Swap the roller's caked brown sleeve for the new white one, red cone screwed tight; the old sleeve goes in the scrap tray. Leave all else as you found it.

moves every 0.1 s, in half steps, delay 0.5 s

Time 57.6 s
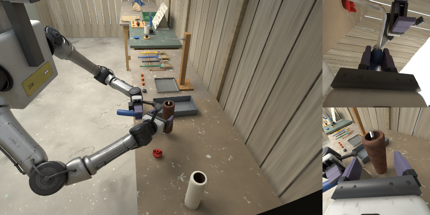C538 R510645420551515585586501448082e417644340 L477658429518500402500400500028e410660530

hold
hold
hold
R500498500500500500460
R500500500500500500460
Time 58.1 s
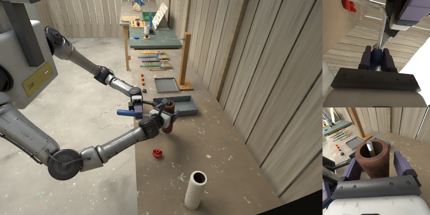C538 R516647431551515585586501448082e422644350 L477658429518500402500400500028e410660530

R500500500500500500460
R500500500500500500460
R500500500500500500460
R500500500500500500460
R500500500500500500490
R500500500500500500490
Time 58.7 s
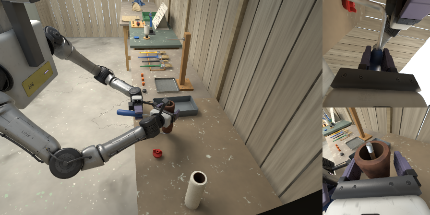C538 R516647431551515585586501448075e422644350 L477658429518500402500400500028e410660530

R500500500500500500490
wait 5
R500482500
R499460498
R501430497
R501410497
R501392497e527432465
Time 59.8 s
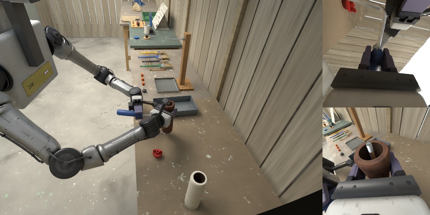C538 R516647431551515585586501448057e422644350 L477658429518500402500400500028e410660530

R499386498e529426469
R500384496e525426475
R498384496
R500384496
R500392491496500497500
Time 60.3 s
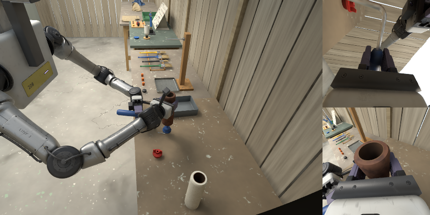C538 R516628430551515585586501448057e427633343 L477658429518500402500400500028e410660530

R500434470478506484500
R500482448461510473500
R501514441449510468500e484454452
R502522444442510467500
R502524447439506471500
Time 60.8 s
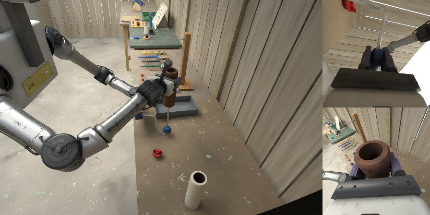C538 R516597429551516585586500448057e433614339 L477658429518500402500400500028e410660530

R501530450438504476500
R501538459437502479500
R501546468436498482500
R500554475434494487500
R500558478435492491500
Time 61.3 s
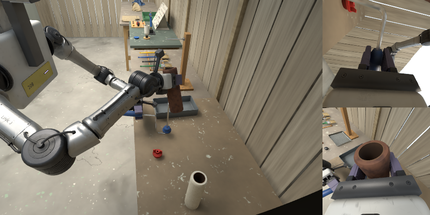C538 R516598415565536567575453453057e430602328 L477658429518500402500400500028e410660530

R499560480436488498500
R499562480436484502500e515468519
R498564479437480506500
R496564480440476511500
R496564480443474516500
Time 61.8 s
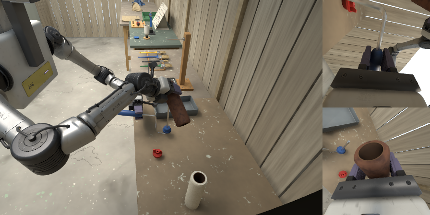C538 R516612406570558541566425494057e430595327 L477658429518500402500400500028e410660530

R496566480445470520500
R495570478449466527500
R493570479455462530500 L500496500
R492570481463458533500 L500480500
R492572481467456536500 L502456499498500501500
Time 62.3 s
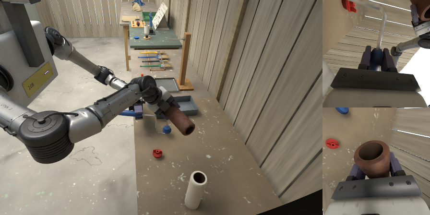C538 R515629400560579514566442547057e434590333 L477658429518500402500400500028e410660530

R493574486477454537500 L503428501e525464523
R495572491485456535500 L503412501497500499500e533452528
R497564495491472523500 L501420502497500499500e530458523
R497550499495488507500 L500444500e521472514
R497528499 L499472498498500501500e510486506
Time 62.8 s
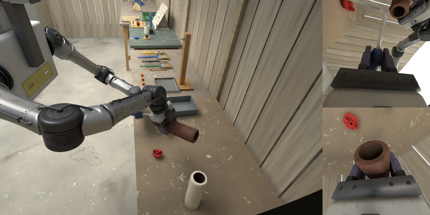C538 R513648395533594496551486585057e438592343 L477653428518500402501400501028e411658532

Le503496501
R502498499502500499500
R502498499
R502500499500500500500 L500498500
hold
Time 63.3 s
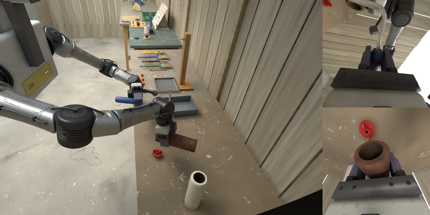C538 R512663394517598494532500595057e440599349 L477637429519498402502400502028e418649537

hold
B500500501
R500498500 B500500508
B500500521
B500500536
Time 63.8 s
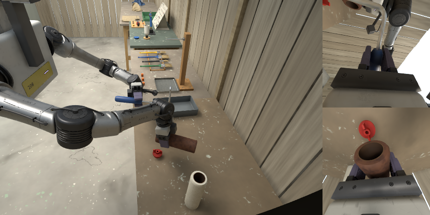C538 R512663393517598494532500595057e440599349 L478636429519498402502400502028e418649537

B500500550
B500500560
B500500568
B500500572
B500500573
B500500570
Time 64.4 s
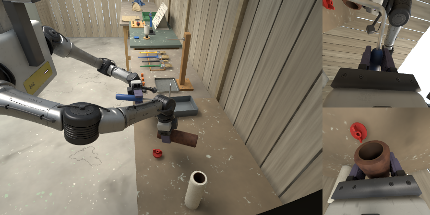C538 R515663406517598496525500597057e449599359 L478636439526498403501400502028e408649544

L500500500499500498500 B500500564
B500500554
B500500543
B500500529
B500500513
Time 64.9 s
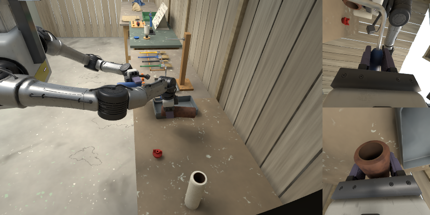C538 R518663452517598500499500600057e465599389 L473636473550498413501400503028e378649557

hold
hold
R501518497 B500500501
R500540500
R499558498
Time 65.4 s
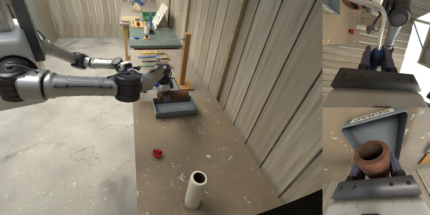C538 R513663480517598503483500599057e471599407 L465637494564498423500400503028e361649560

R501564497
R503564496
R502560499
R500548500
R500534500
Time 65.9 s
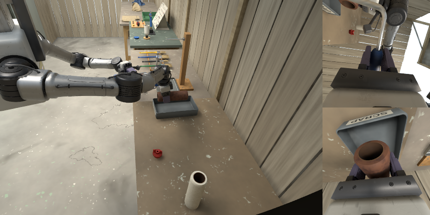C538 R513669480517598503483500598057e470604407 L465637494564498423500400503028e361649560

R502516499
hold
hold
hold
R500500500500500500500
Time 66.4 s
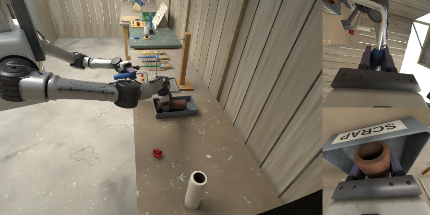C538 R513685479517598503483500598056e468612410 L465637494564498423500400503028e361649560

hold
hold
hold
R500500500500500500519
hold
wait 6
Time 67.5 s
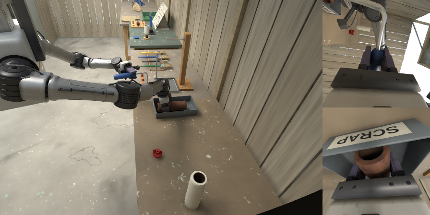C538 R513685479518598503483500598056e468612410 L465637494564498423500400503028e361649560

R500492500
R500476500501500502500
R502452499
R503420496498502501500
R505404484498514501500
R508410451496540502500e516442453
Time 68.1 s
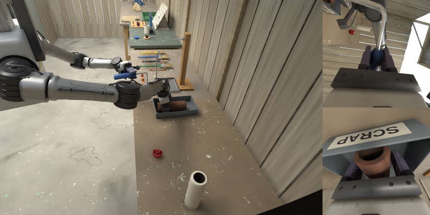C538 R513685479518598503483500598076e468612410 L465637494564498423500400503028e361649560

R510424420496562500500
R510434407501572497500
R511438404507576496500
R511438401511578494500
R512438403512578493500e495466408 Le500502500
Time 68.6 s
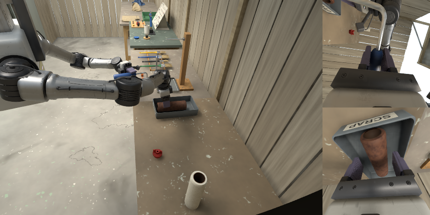C538 R514667476517598501491500600076e472601403 L465637494564498423500400503028e361649560

R512438403511576492500
R512440403513576491500
R512440403514576493500
R512438403514576493500
R512438403515576490500e473474422
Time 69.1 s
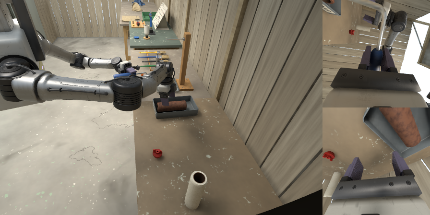C538 R517649451518598494556495583076e473591379 L465637494564498423500400503028e361649559

R511440401515576490500
R512450399516576492500
R512462394518578491500
R514478389518578491500
R512492385518576491500
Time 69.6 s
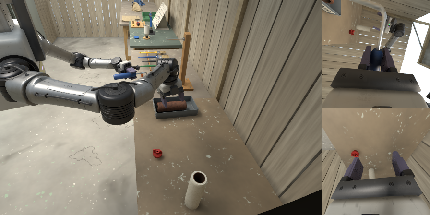C538 R520632425522597493595481525076e467585356 L465637494564498423500400503028e361649560

R513500387517574489500e458506436
R513500387519574488500e454504438
R514500384519574488500e455504445
R514500384521576489500 L500500500
R514500384521574489500
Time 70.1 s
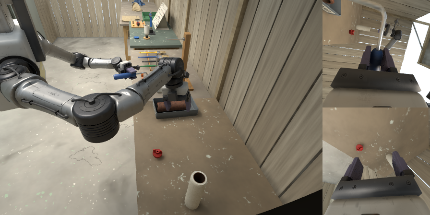C538 R523622396525597492584474453076e457584337 L465637494564498423500400503028e361650560

R514502384521574489500
R515504386521574489500
R517520399519568490500
R518550427515552490500
R519572458510534493500
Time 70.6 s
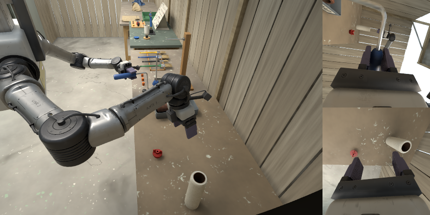C538 R526622365529595491530482407076e445586322 L465637494564498423500400503028e361649559

R516566483504516498500
R511544494
R506520499
hold
hold
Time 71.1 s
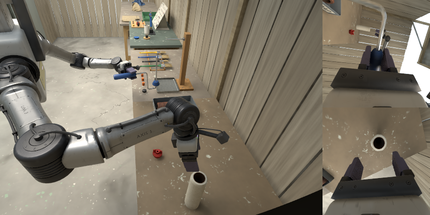C538 R531630340532594489472499404076e439589317 L465637494564498423500400503028e361649559

R506514499501498497514
R512530498
R515544499
R517550498e516504514
R518550495
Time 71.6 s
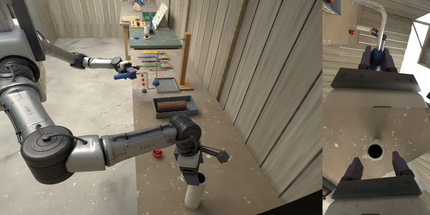C538 R533638338531594489468499405076e441590318 L465637494564498423500400503028e361649559

R517542493
R512536496
R508526498
R504514500
hold
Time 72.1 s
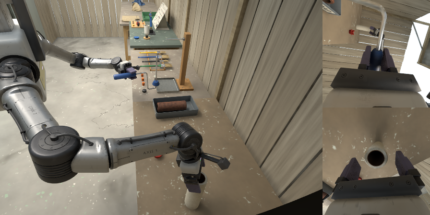C538 R536648338532594490469500405090e444592321 L465636494564498423500400503028e361649559

hold
R502498499499500498460
R502498499500500500460
R500500500500500500460
hold
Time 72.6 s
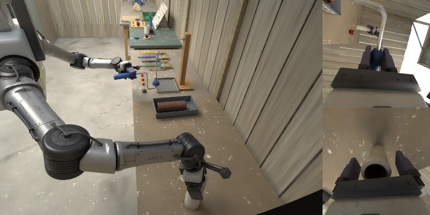C538 R539655337532594490469500405090e446594323 L465637494564498423500400503028e361649559

R500500500500500500460
R500500500500500500460
R500500500500500500460
R500500500500500500460
R500500500500500500490
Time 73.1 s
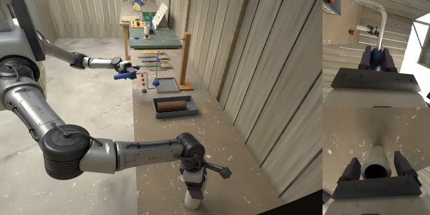C538 R539655337533594489469500405075e446594323 L465637494564498423500400503028e361649559

R500500500500500500490
R500500500500500500490
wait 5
R500480500
R501454502
R501424506500498500500
R498404514500496500500
R493394533500490500500
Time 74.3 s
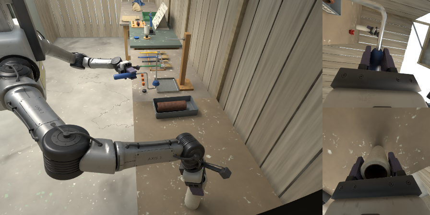C538 R539655337533594489469500405057e446594323 L465637494564498423500400503028e361649559

R488396551500486500500
R488398563500484500500
R489400565500482500500e511472512
R488400563500482500500e512468514
R488398563501484502500
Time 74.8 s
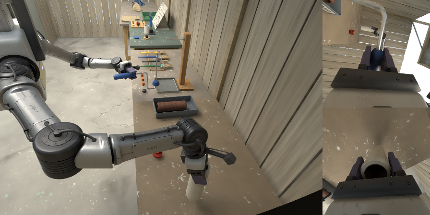C538 R538634340533594491472500404057e444590321 L465637494564498423500400503028e361649559

R487400566501484502500
R487400566500482500500
R486400564500482500500
R488400563500482500500
R488402567500482500500e521454541
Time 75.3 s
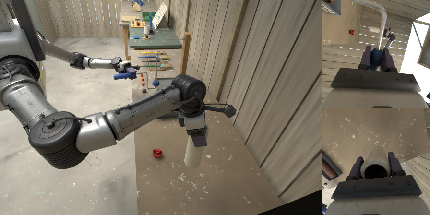C538 R534607357534594496488500401057e447582324 L465637494564498423500400503028e361649559

R484408574500482500500
R481432589500482500500
R478462604500482500500
R475484615500482500500
R474496618500482500500e524486551
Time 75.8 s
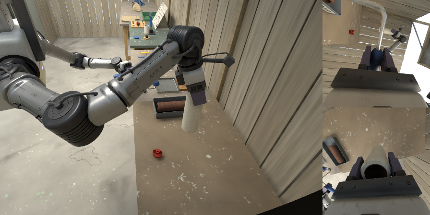C538 R530580375534594502505500400057e453573334 L465637494564498423500400503028e361649559

R474502618500482500500e523486553
R474502618500482500500e520484555
R474502618501482502500
R474500618502482499500
R474500618502482499500
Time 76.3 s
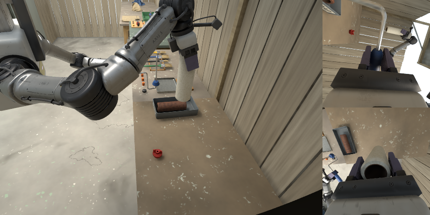C538 R524570403533594507521500402057e460566347 L465637494564498423500400503028e361649559

R474500618500482500500
R474500618500482500500e514484583
R474500618500484500500e508484584
R474500618500484500500e505486592
R474502618500482500500e502490594
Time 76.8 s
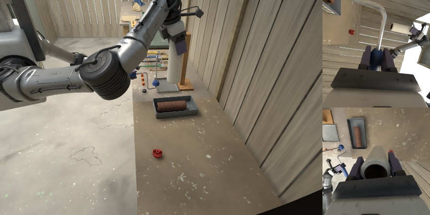C538 R517570434532594513537500407057e466563365 L465637494564498423500400503028e361649559

R474500618502482499500e496492592
R474500618502482499500e490492598
R473500616500482500500e483492601
R473500616500482500500e476492605
R473500616500484500500
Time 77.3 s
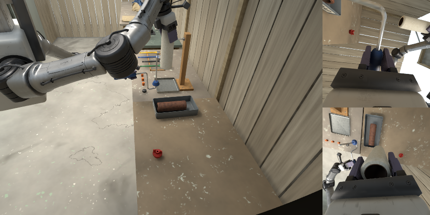C538 R510570466529594517552500414057e468559389 L465637494564498423500400503028e361649559

R475502608502484499500
R479500585502488499500
R488500558502492499500
R495498530
R500498509499498498500
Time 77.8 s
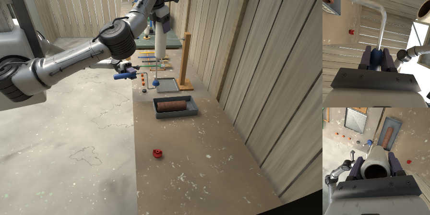C538 R503570498525594522565500424057e463557417 L465637494564498423500400503028e361649559

hold
R499500498500500500500
hold
hold
B500500499
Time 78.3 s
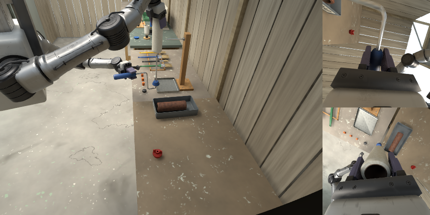C538 R499571512524594524570500429057e457557432 L465637494564498423500400503028e361649559

B500500492
B500500479
R502498499 B500500464
B500500451
B500500441
B500500433
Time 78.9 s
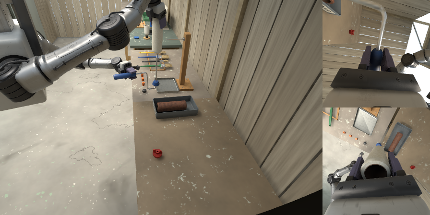C538 R499571511524594524570500429057e457557430 L465637494564498423500400503028e362649559

B500500429
B500500427
B500500430
B500500436
B500500444
